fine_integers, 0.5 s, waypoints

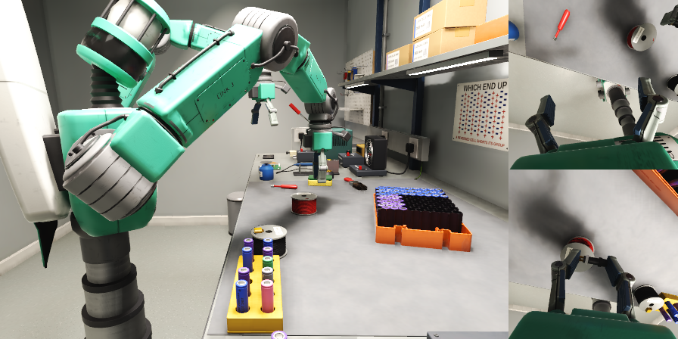R 583 -73 114, 0 0 -100, -43 -90 0, 43. L 524 147 260, 0 0 -100, 0 -100 0, 116. Base. Camera 1 -796 328, 44 87 -20, 89 -46 -3
58344,-7332,11404,-30598,6994,22,4256,52375,14703,25957,31411,-1,-31,11600,0,0,0

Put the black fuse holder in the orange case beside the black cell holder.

60798,-18646,12291,-31309,-1809,93,3891,52391,14598,25961,31422,-1,-36,11600,-3,-19,1
